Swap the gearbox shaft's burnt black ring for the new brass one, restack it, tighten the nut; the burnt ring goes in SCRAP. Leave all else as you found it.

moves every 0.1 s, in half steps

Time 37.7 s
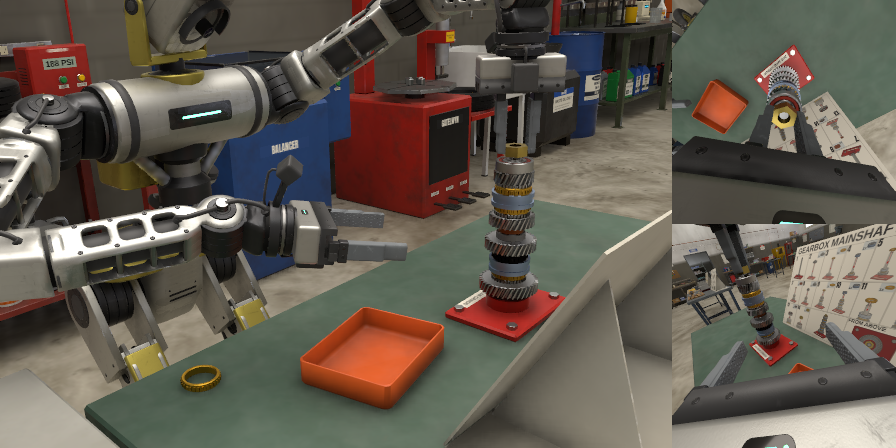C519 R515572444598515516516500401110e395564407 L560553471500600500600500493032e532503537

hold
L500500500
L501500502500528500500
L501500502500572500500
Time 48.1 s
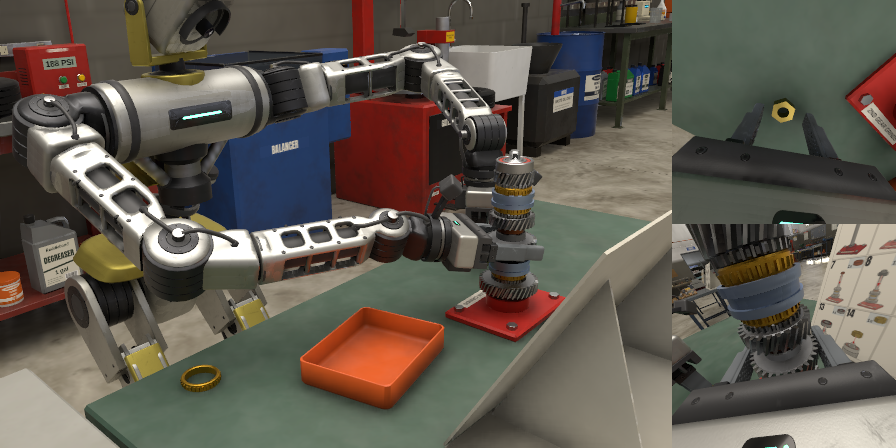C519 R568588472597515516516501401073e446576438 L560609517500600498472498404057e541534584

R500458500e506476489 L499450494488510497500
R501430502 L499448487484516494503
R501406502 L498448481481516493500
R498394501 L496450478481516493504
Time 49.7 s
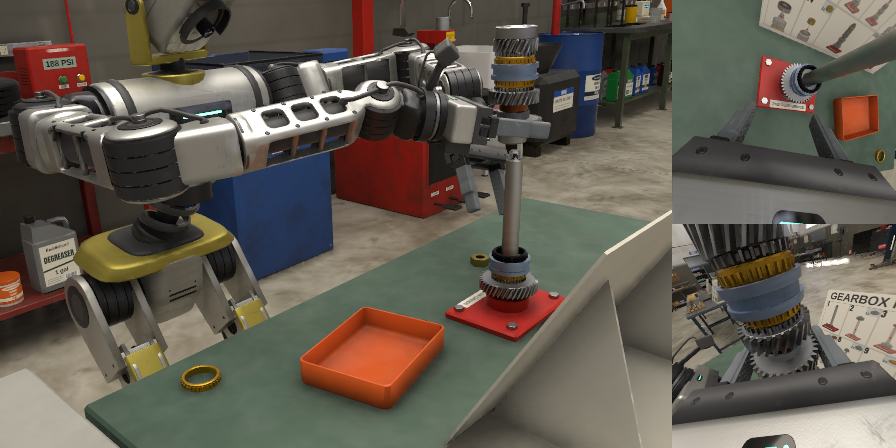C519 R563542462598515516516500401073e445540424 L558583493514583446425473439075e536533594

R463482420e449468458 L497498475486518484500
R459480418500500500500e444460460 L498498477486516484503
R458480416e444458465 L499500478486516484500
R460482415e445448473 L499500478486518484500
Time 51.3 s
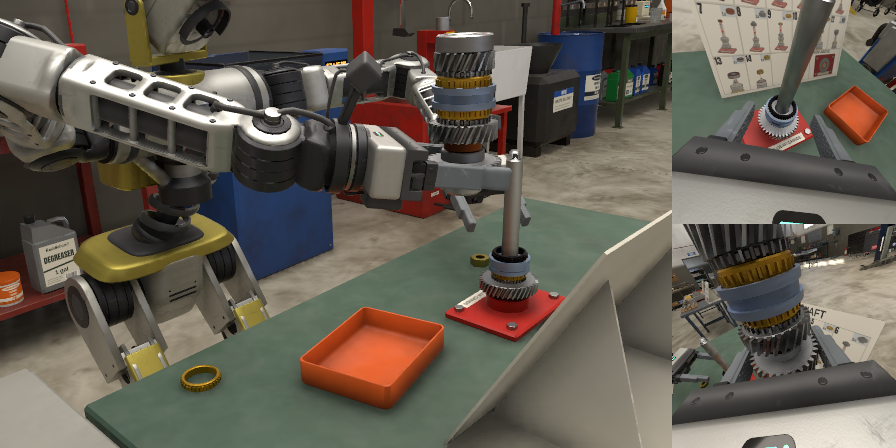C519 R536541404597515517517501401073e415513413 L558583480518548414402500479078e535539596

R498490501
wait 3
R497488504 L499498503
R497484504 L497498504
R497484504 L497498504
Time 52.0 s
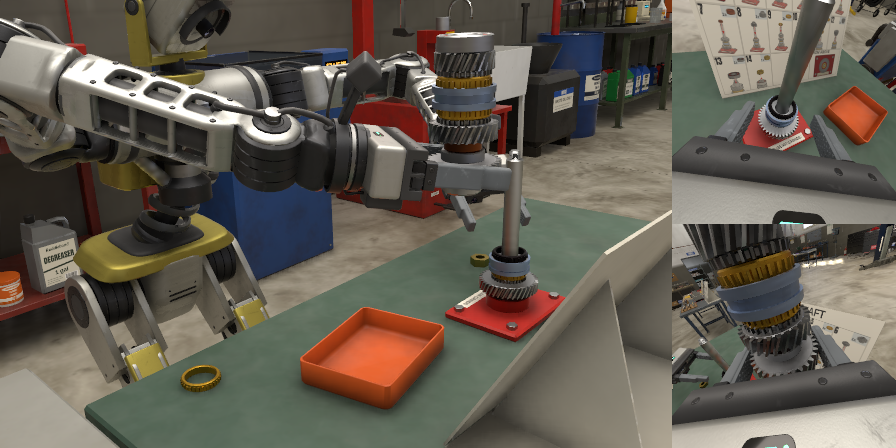C519 R536541404597516516516501401073e415512413 L558583480518548414402499479078e535539597

hold
hold
hold
L501502493
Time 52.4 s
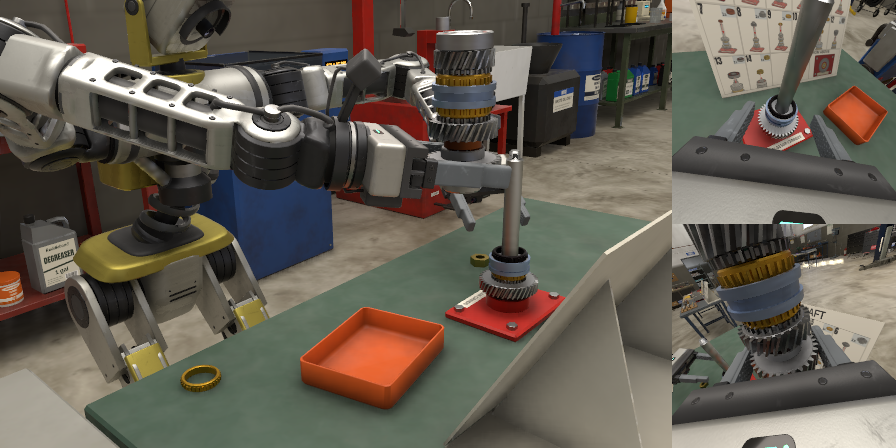C519 R536540404597516516516501401073e415512413 L558583480518548414402499479078e535539597

L501506484
L504512476
L506516471
L505518469
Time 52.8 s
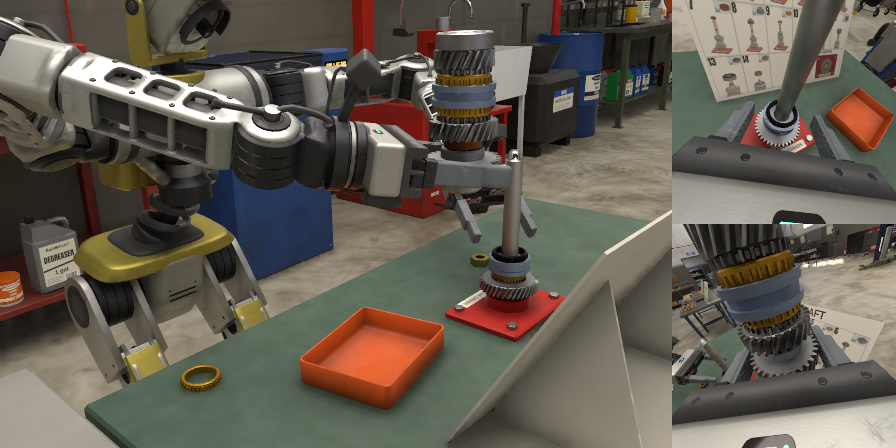C519 R536540404597516516516501401073e415512413 L560587474518548414402499479078e538540591

L505516469
L503514474
L502510481
hold
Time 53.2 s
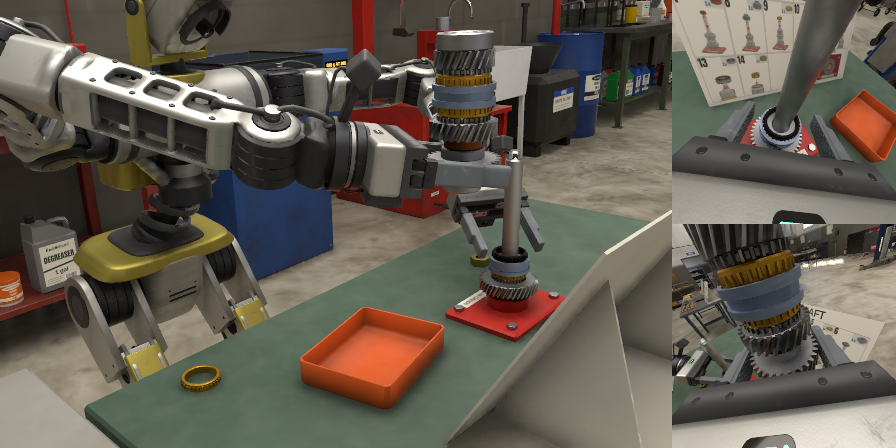C519 R536540404597516516516501401073e415512413 L561590469518548414402499479078e541542585

L499498498
hold
hold
L499498503500500500460
L499498503500500500460
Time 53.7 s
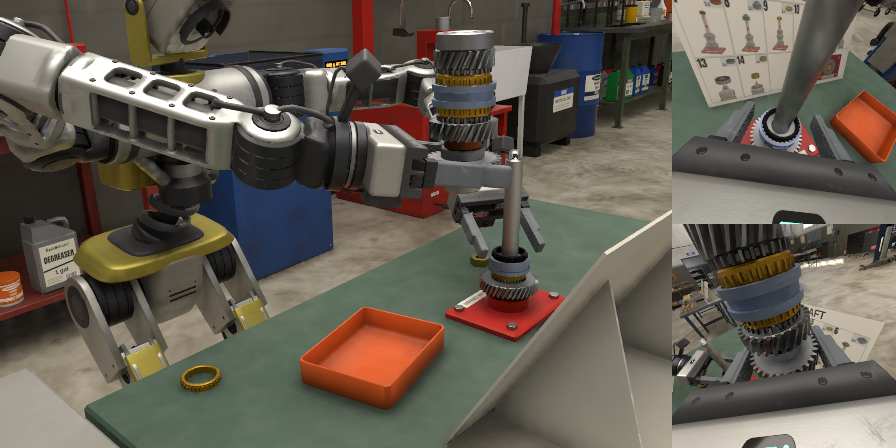C519 R536540404597516516516501401073e415512413 L561590468518548414402499479078e541542584

L499498503500500500460
L499500503500500500460
L498498501500500500490
L499488503500500500490
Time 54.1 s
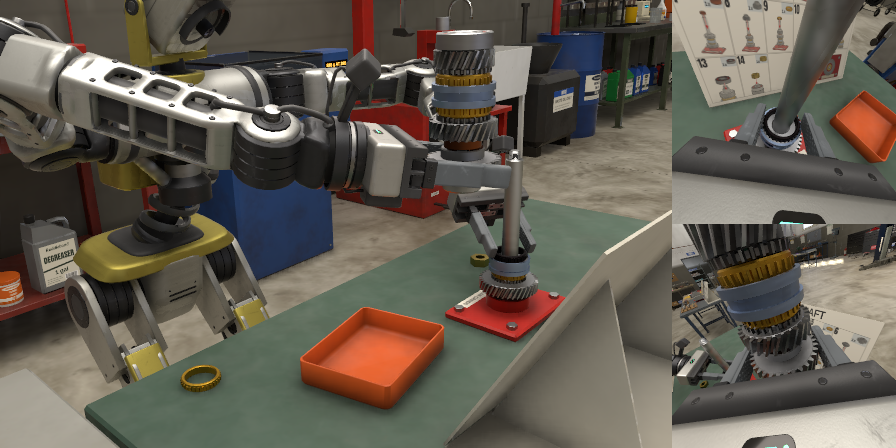C519 R536540404597516516516501401073e415512413 L561589469518548414402499479050e541541584

L499474503500500500490e498480501
L498454501e497470504
L498438501e495468509
L499422503e493470510
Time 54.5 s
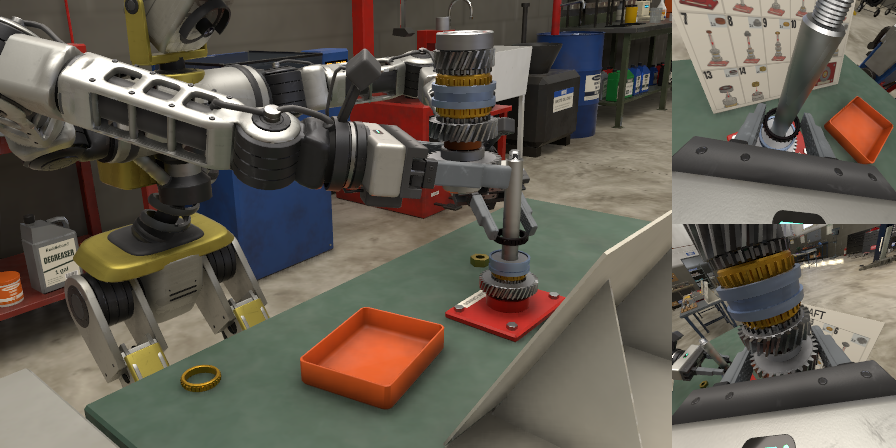C519 R536540404597516516516501401073e415512413 L561581469518548414402499479050e541536585

L499408503e493468508
L498400501e493470508
L498400501e494474505
R497488504499500498500 L499404503e495476503
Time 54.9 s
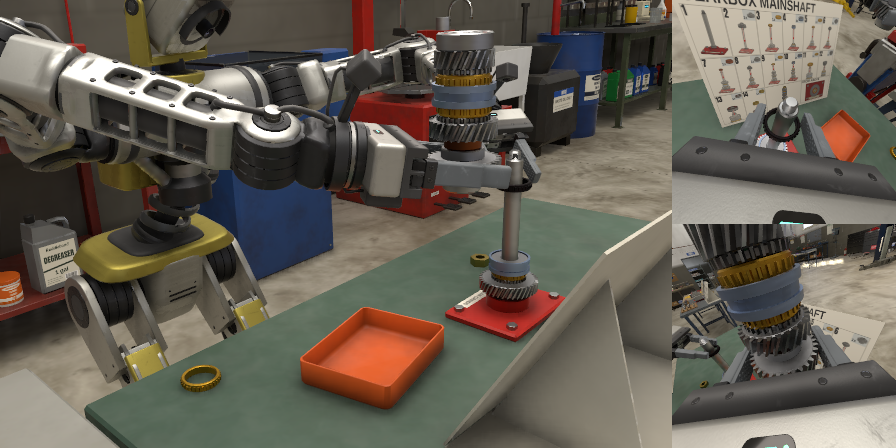C519 R536540404597516516516501401073e415512413 L561560469518548414402499479050e539530587

L498414501e496480502
L497434499499502498500e498484496
L491456495500504500500e500484491
L470470483503510501500
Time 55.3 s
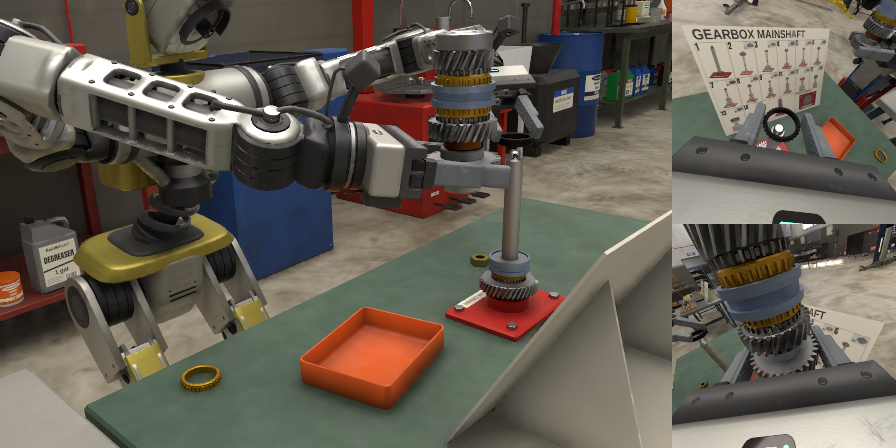C519 R536540404598515516516500401073e415513413 L560546468516549414402499481050e538526586

L448478469506516499500
L427490453509522500500
L412502444510526502500
L407518442509528500500
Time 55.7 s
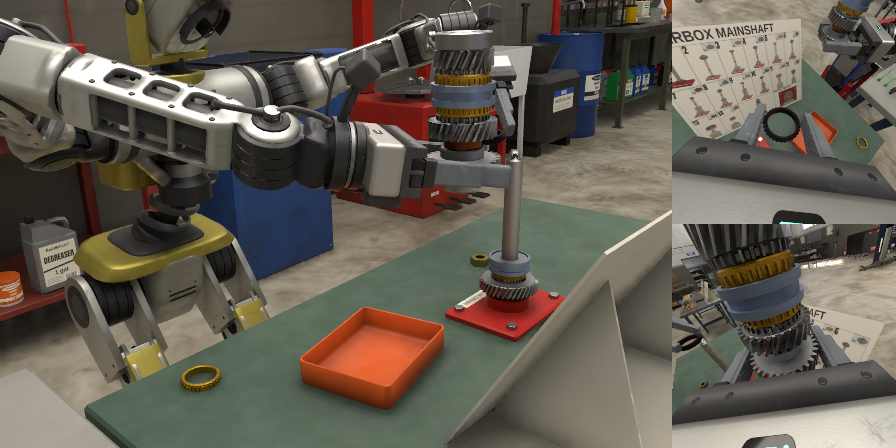C519 R536540404598515516516500401073e415513413 L545544458503554416400499496050e541521576

L407530444509526500500e508480432
L414544448509524500500e505486431
L421558453508524498500e505498431
L429572458508522498500
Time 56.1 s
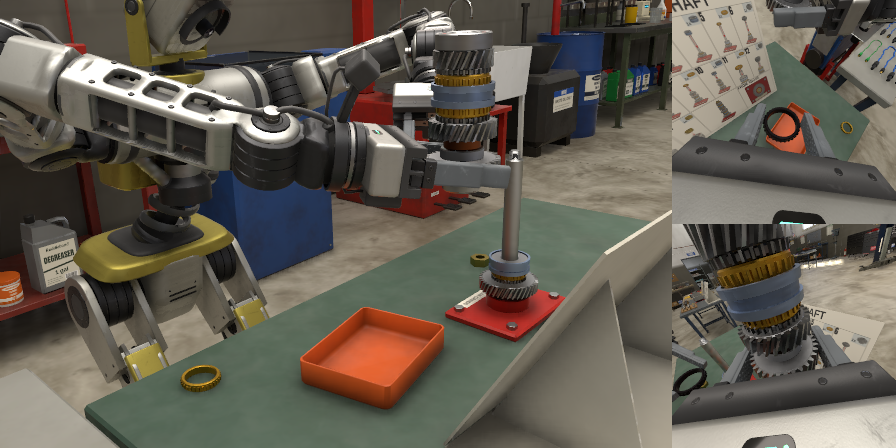C519 R536540404598515516516500401073e415513413 L526554446487560421401499516050e542518561

L438578463506520499500
L446588470505520497500
L453594476505518497500
L462598480504514498500
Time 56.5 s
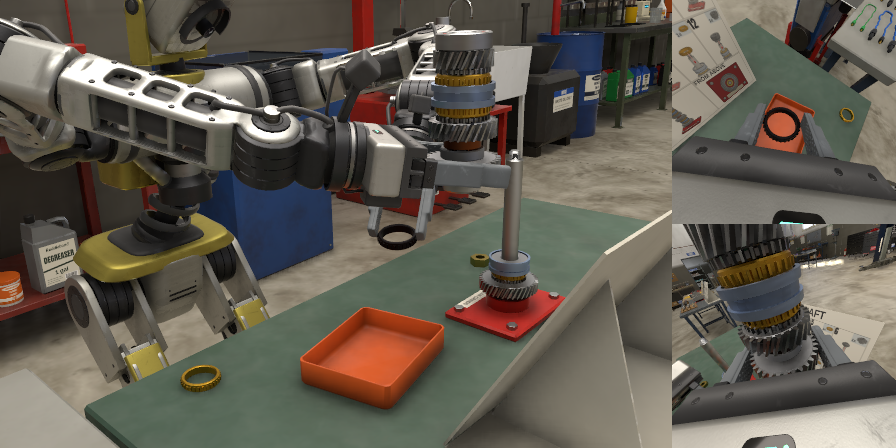C519 R536540404598515516516500401073e415512413 L514573438476565427405499531050e543525548

L469598486504514498500
L478594490504514498500e499544465
L484586494504512498500
L491562500502510499500
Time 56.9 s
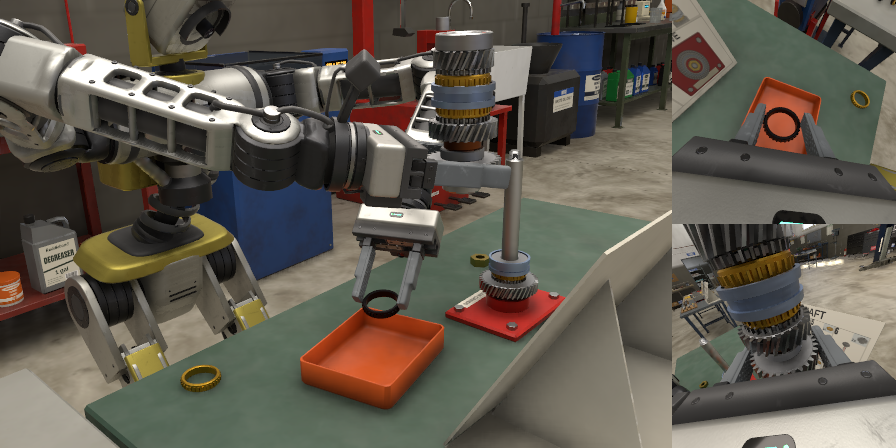C519 R536540404597515516516501401073e415513413 L509595435470567432408499540050e543535539

L496536502502508499500
L499514503
hold
L499498503
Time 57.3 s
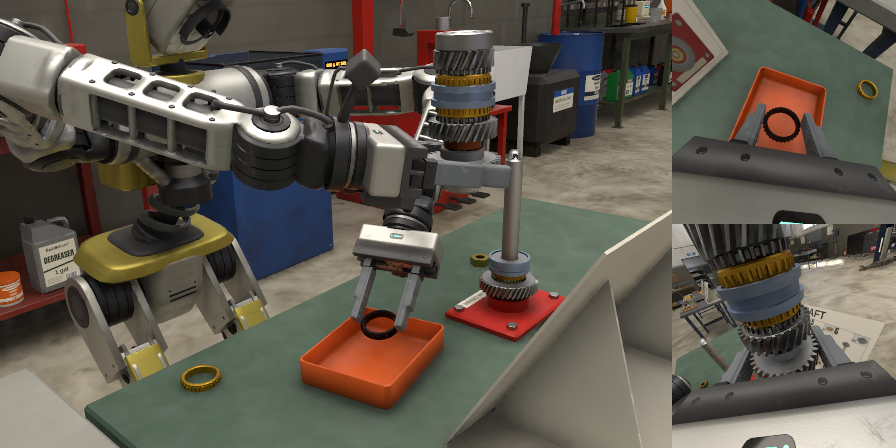C519 R536540404598515516516500401073e415513413 L509600435467568434410499544050e543539538

hold
L498500501
L498506501
L498516501
L501526502
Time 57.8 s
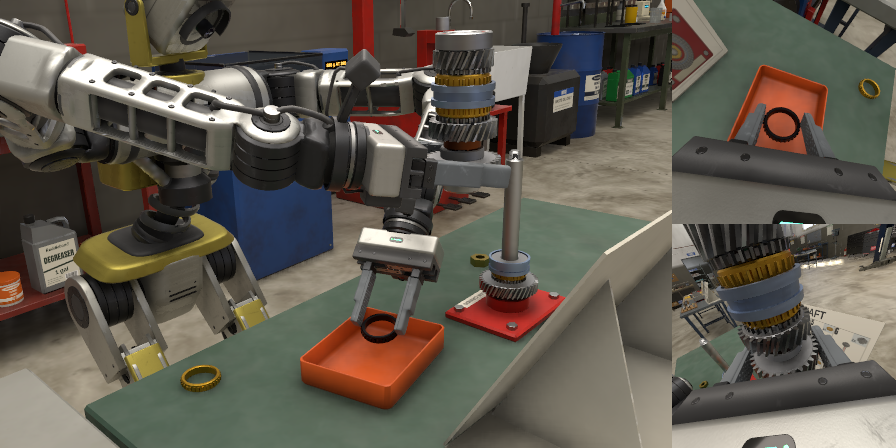C519 R536540404598515516516500401073e415513413 L509602435467568434410499544050e543540538

L499534503
L498530501
L498520501
L501508502
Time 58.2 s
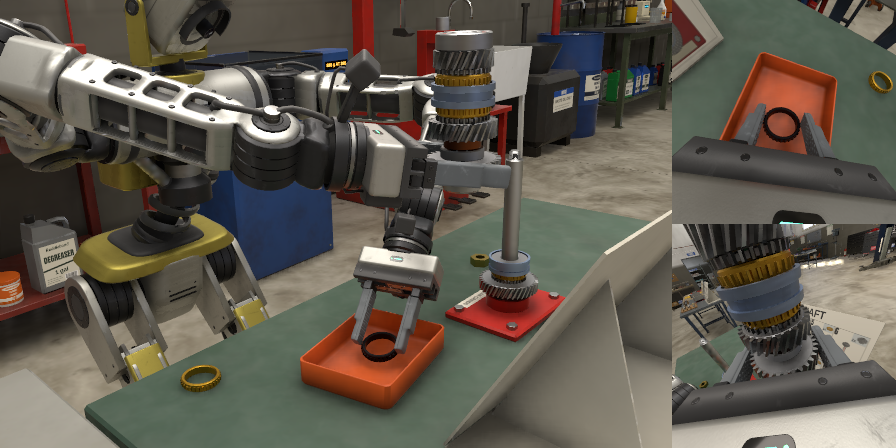C519 R536540404597515516516500401073e415513413 L509608435467568434410499544050e543544537

L499502503
hold
hold
L498498501499500498516
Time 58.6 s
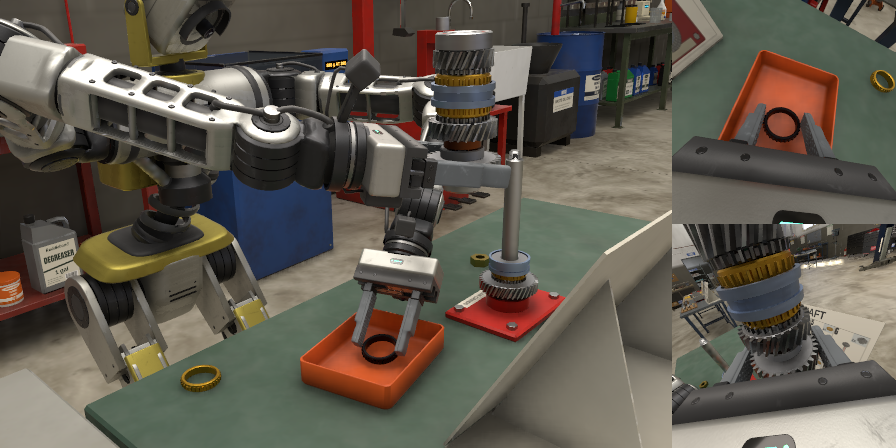C519 R536540404598515516516500401073e415513413 L509609435468568434410499543050e543545537

hold
hold
hold
L499496503
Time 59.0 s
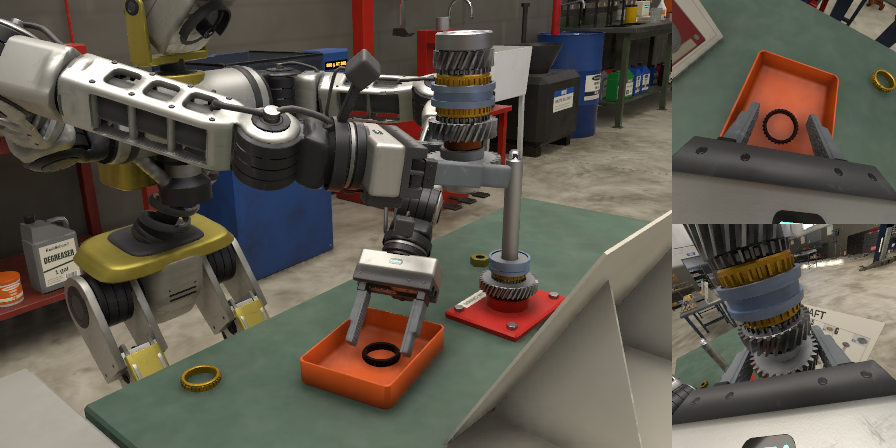C519 R536540404598515516516500401073e415513413 L509609435468568434410500543066e543544537

L499486503
L502476504
L502462504
L498454505500502500503
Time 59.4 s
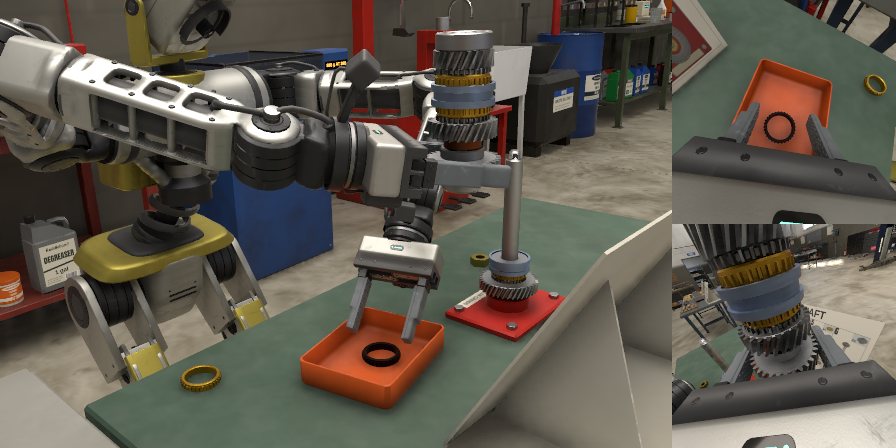C519 R536540404598515516516500401073e415513413 L509603436468568434410500544066e543542538

L485454505498506501500
L468458502495510503500
L441458501492518506500
L420456500490524507505
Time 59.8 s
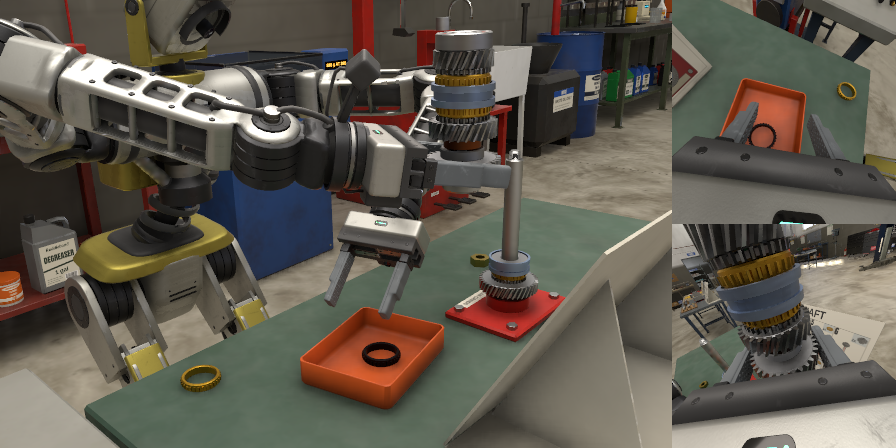C519 R536540404598515516516501401073e415513413 L500594436459564435415499553074e543540539

L404464498490526507500
L397472497490524507500
L396486496488524508500
L395498494488524508503e484522457
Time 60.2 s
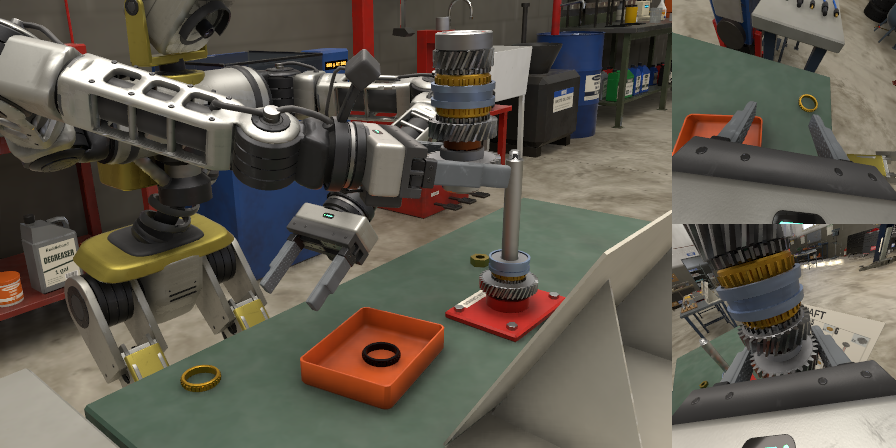C519 R536540404598515516516500401073e415513413 L478589435444556439427500568077e541543533

L398514490491520509500
L405526490493518508500
L420534489493514508500
L436538490494512507500
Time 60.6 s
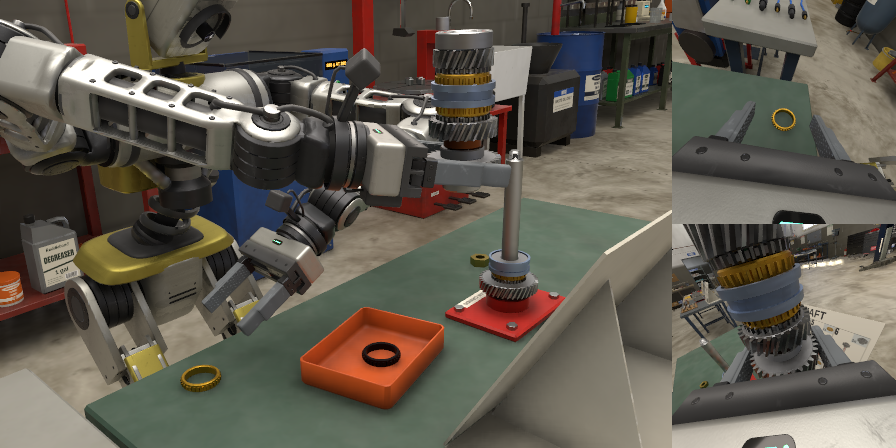C519 R536540404598515516516500401073e415513413 L458596432433549444436500577077e536551522

L458532491495508504500
L475522494
hold
L498502501500500500500
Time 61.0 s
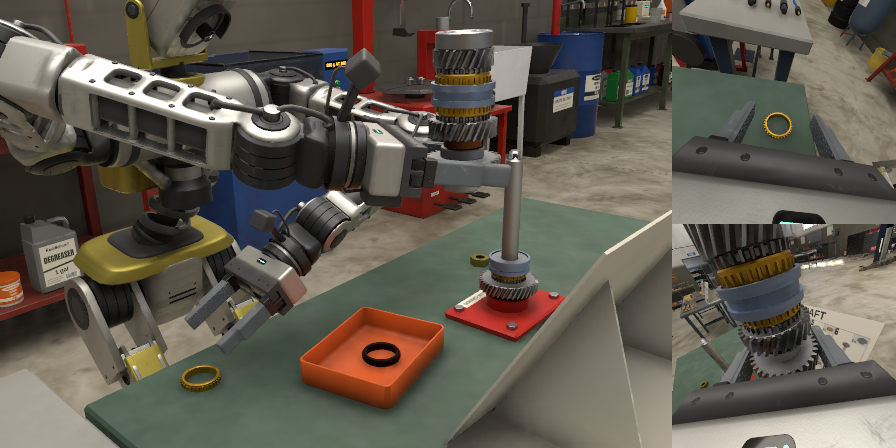C519 R536540404598515516516500401073e415513413 L454600431431548445438500578077e533557518

hold
hold
L491506495
L484518490
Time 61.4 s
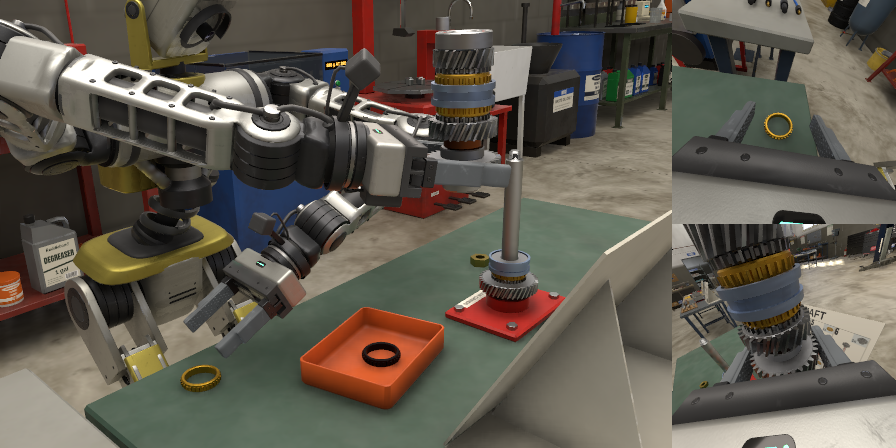C519 R536540404598515516516500401073e415513413 L453601430431547446438500578077e532558518

L481532489
L482542491
L488540493
L494530496
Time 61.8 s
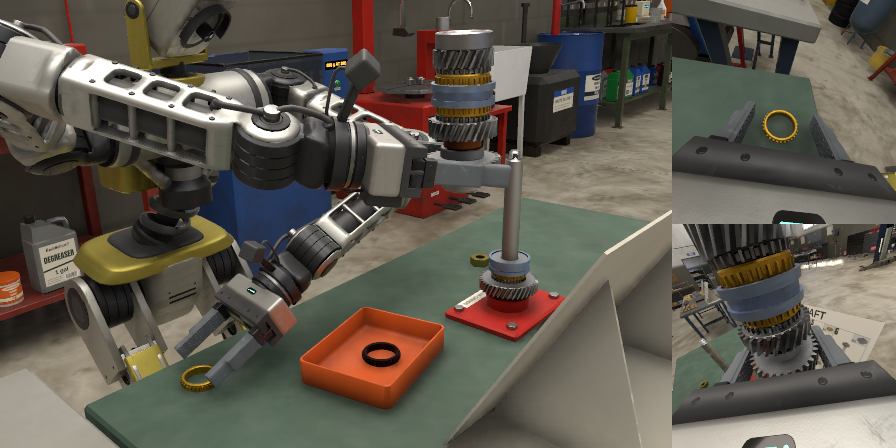C519 R536540404598515516516500401073e415513413 L450610428431548446438499579077e528565515

L497514499
hold
hold
L499500503
L499500503500500500460
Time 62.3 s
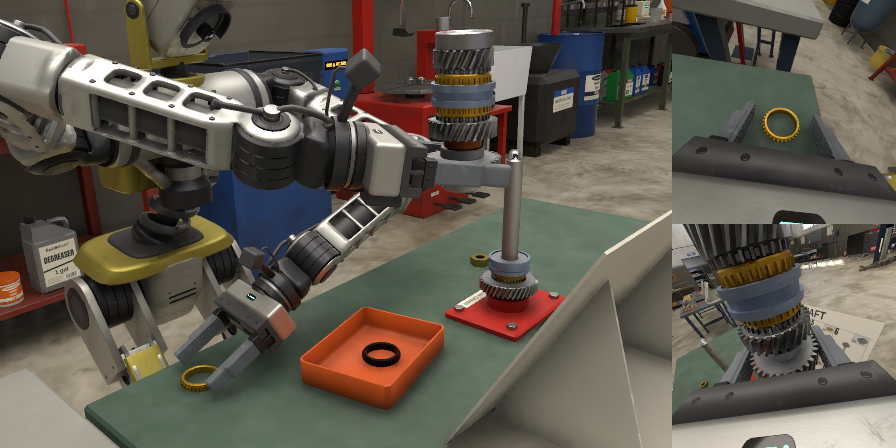C519 R536540404598515516516500401073e415513413 L450611428431548446438500578077e527566515

L499498503500500500460
L500498500500500500460
L498498501500500500460
L498496501499500498490
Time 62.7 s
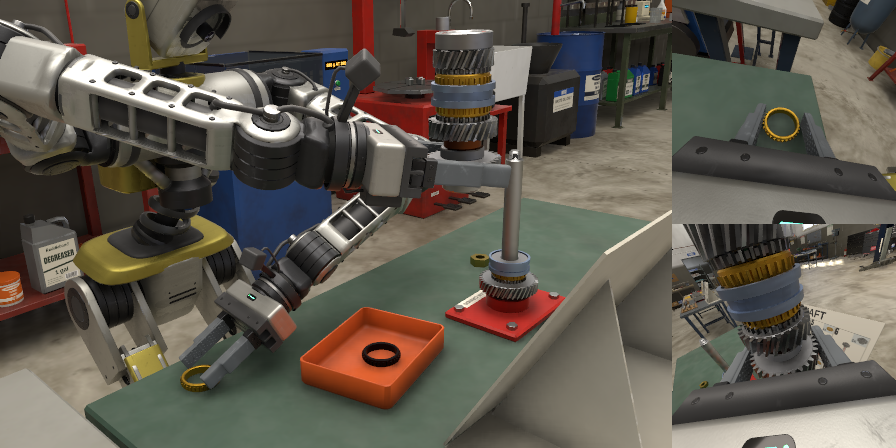C519 R536540404598515516516500401073e415513413 L450611428431548446438499578050e527567515

L499486503499500498490
L501474502500498500490
L511456504500496500500
L520436510500494500500
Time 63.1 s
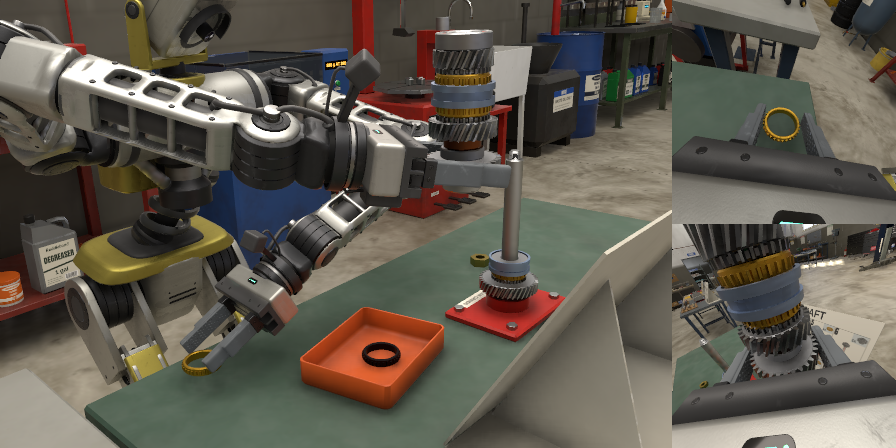C519 R536540404598515516516500401073e415513413 L451604428432548444436500577050e529561515

L532418516500494500500
L542408520500494500500
L553408524500494500500
L558410526499494498500
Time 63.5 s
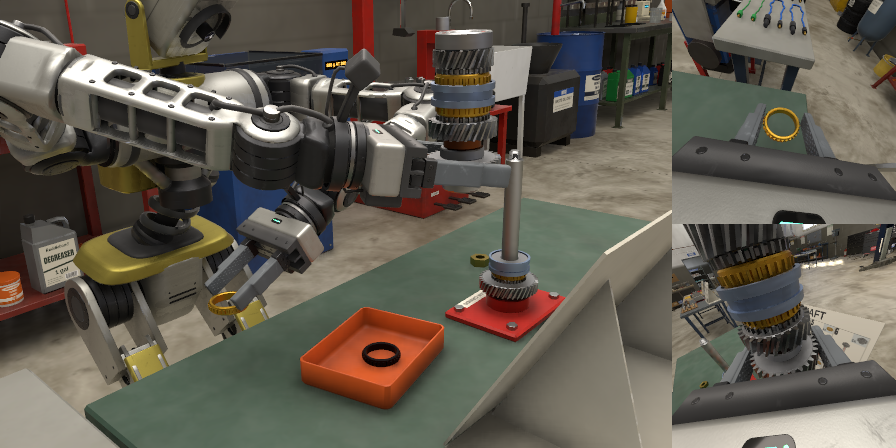C519 R536540404598515516516500401073e415513413 L462584433435548441432500574050e537546522

L561414527500494500500
L566418529500492500500
L572422530500490500500
L574426531500488500500e517470565
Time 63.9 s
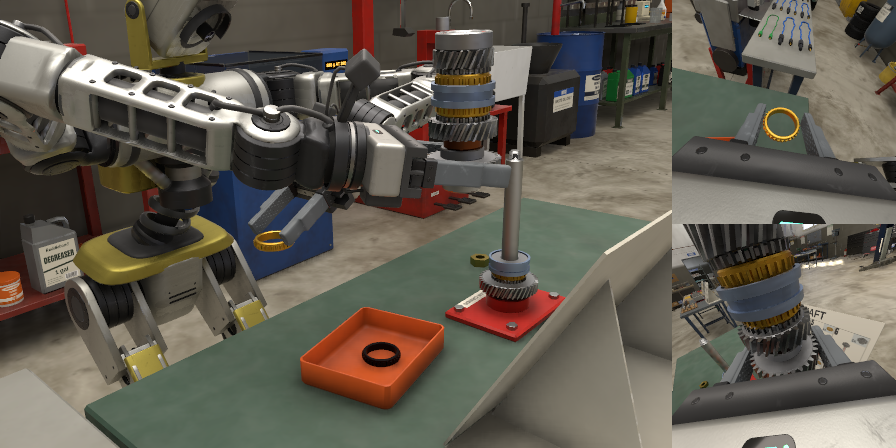C519 R536540404598515516516500401073e415513413 L478567439440548436427500568050e543538537

L579432532500488500500e514474568
L584438533500486500500
L589444534500484500500
L589448535500484500500
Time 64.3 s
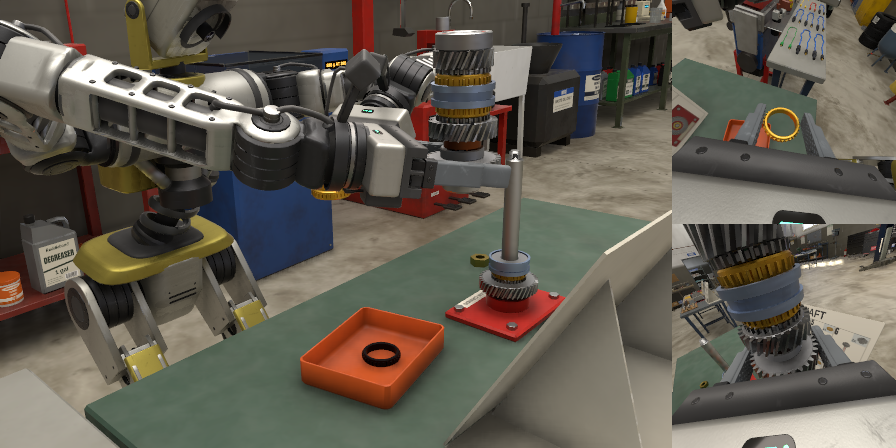C519 R536540404598515516516501401073e415513413 L497554446447548430420499560050e545534552

L592454536500482500500
L597458536499480498500
L599464537499480498500
L599470537500478500500
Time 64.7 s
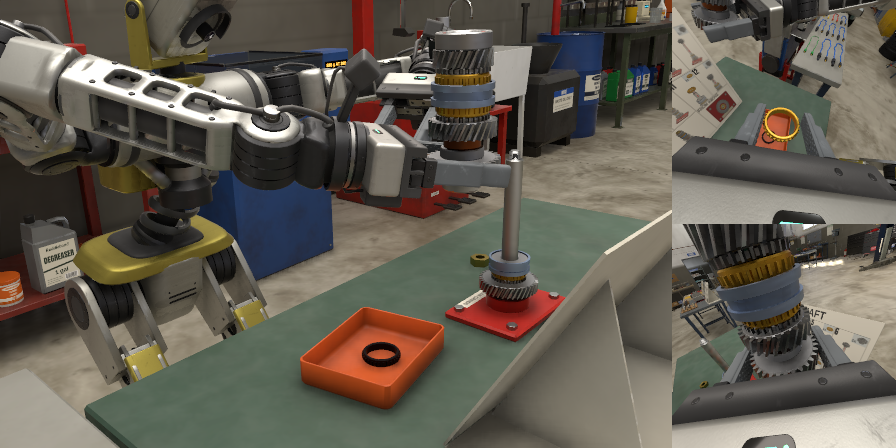C519 R536540404598515516516500401073e415513413 L519545454459548423412500547050e545533566

L602476538500476500500e492498550
L605482539500476500500e491496546
L605490539500474500500e491502542
L604496538498472501500e491506537
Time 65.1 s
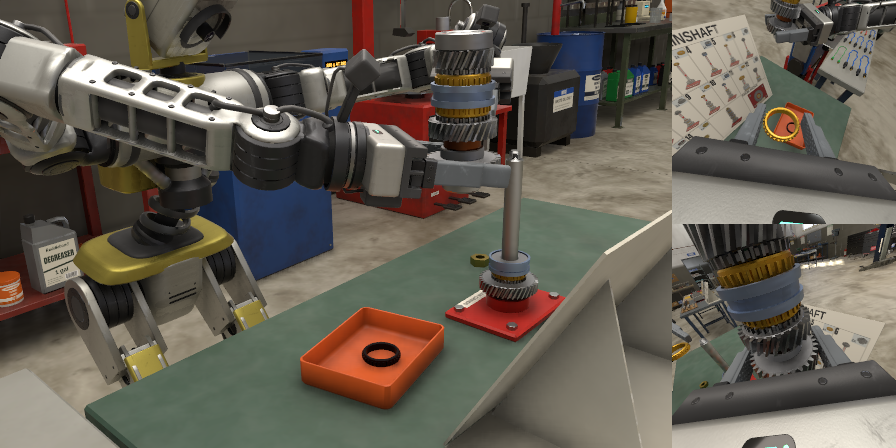C519 R536540404598515516516501401073e415513413 L542542462474548416404499529050e543533576

L598502536497474499500e491504533
L586508533499474498500e492504526
L562512524500478500500
L535510514500486500500
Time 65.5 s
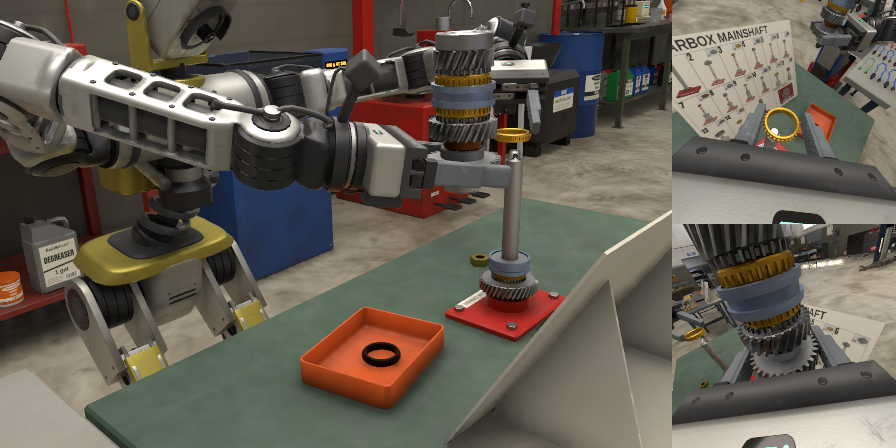C519 R536540404597515516516500401073e415513413 L559544468489548413401499512050e541535582

L515504508
L502500504500498500500
hold
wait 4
L496498502
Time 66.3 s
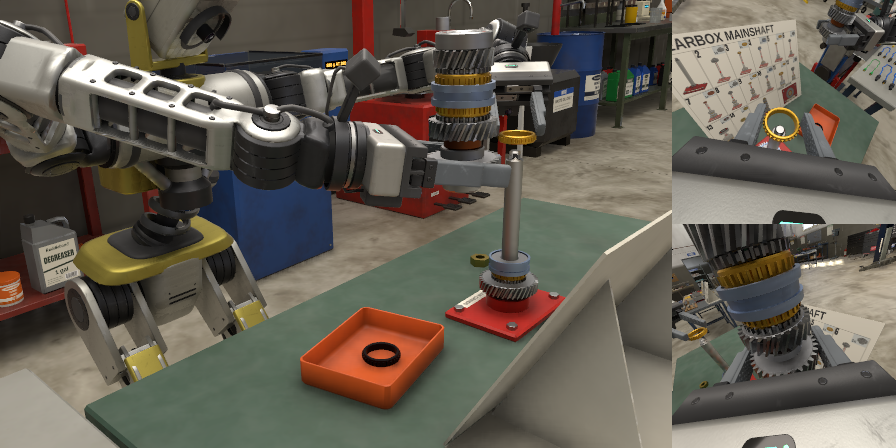C519 R536540404598515516516500401073e415513413 L560545469491548413401499510050e541535583

hold
hold
hold
L499510503
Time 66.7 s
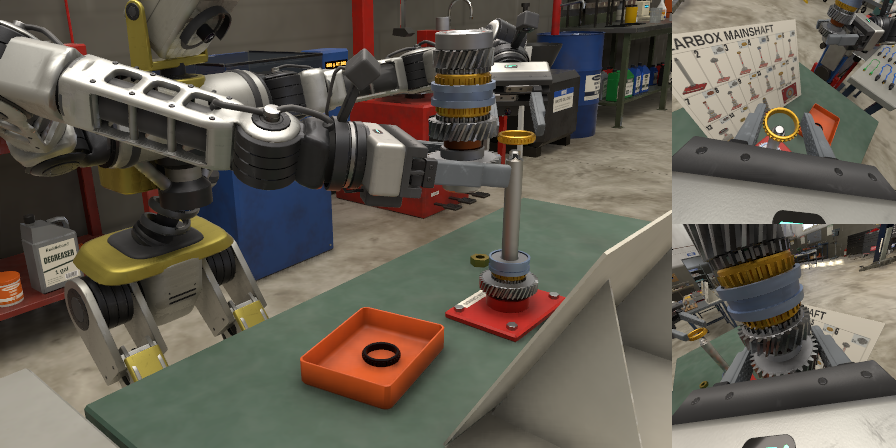C519 R536540404598515516516500401073e415513413 L560545469491548413401499510050e541535583

L499526503
L499550503
L499570503
L499584503
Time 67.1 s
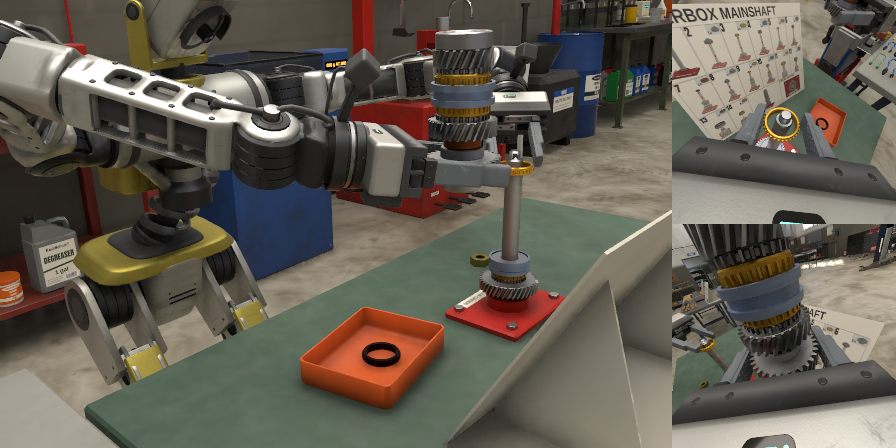C519 R536540404598515516516500401073e415513413 L560558469490548413401499510050e541539584

L497588504
L497590504
L499588503
L498576501
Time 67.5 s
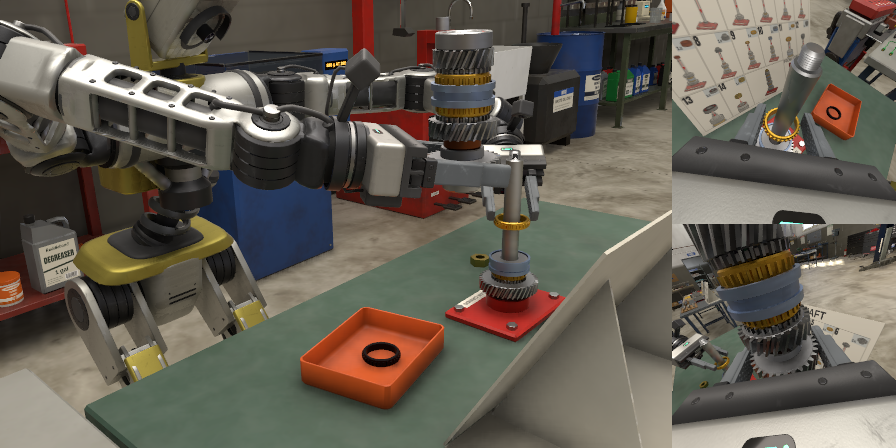C519 R536540404598515516516500401073e415513413 L560578469490548413401499510050e541545585

L498562501
L499542503
L499526503
L498514501
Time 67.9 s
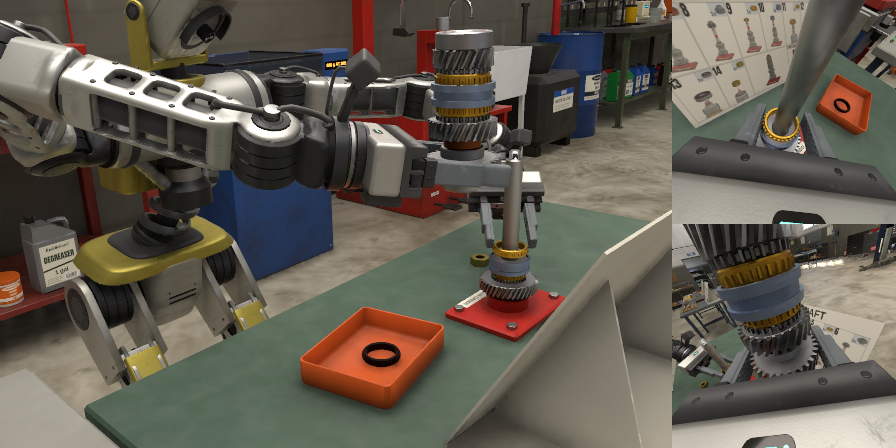C519 R536540404598515516516500401073e415513413 L560587469490548413401499510050e541549584

L498510501e501496497
L499504503
L499500503
hold
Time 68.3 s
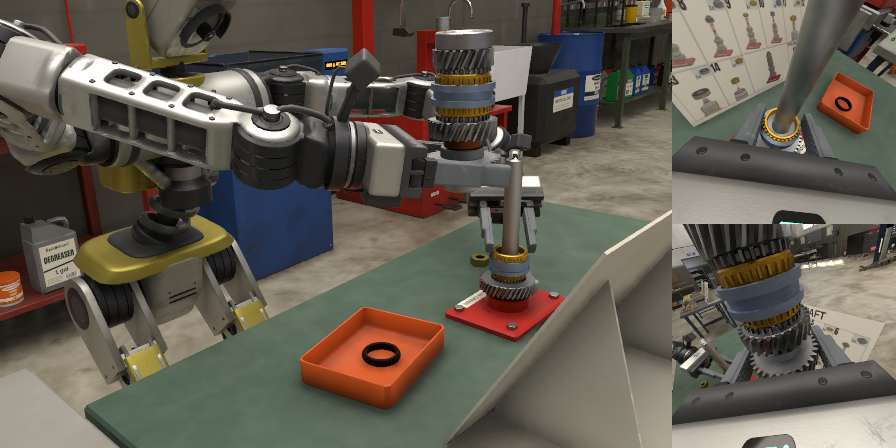C519 R536540404598515516516500401073e415513413 L560589469490548413401499510050e541548584

hold
hold
hold
hold
L501498502
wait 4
L501498502
L503498501
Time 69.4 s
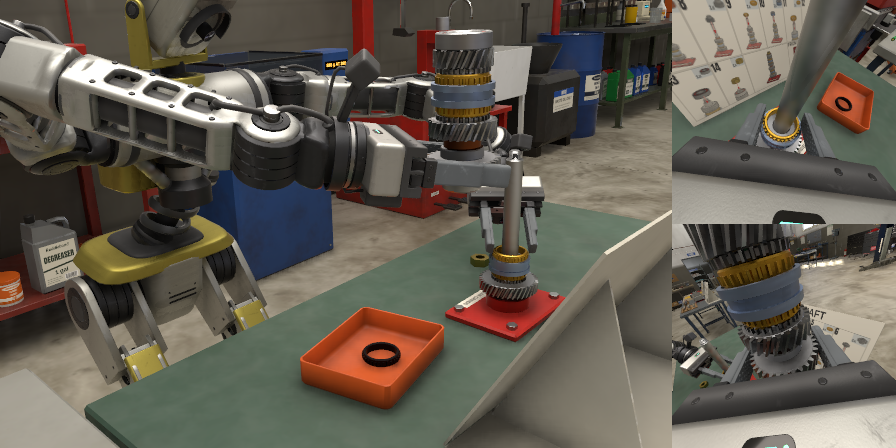C519 R536540404598515516516500401073e415513413 L560589469490548413401499511050e541549584

hold
hold
L501498502499498498526
hold
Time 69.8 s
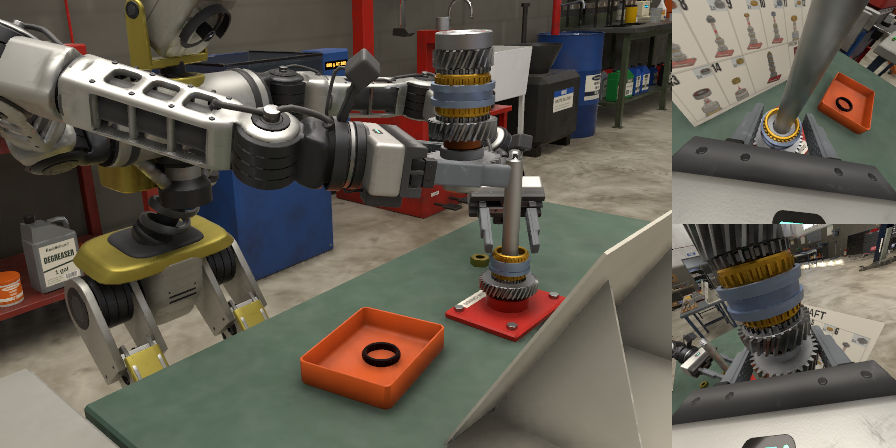C519 R536540404598515516516500401073e415513413 L561589469491548413400499510071e541549584

hold
hold
L497496504
L500492513
L500486524
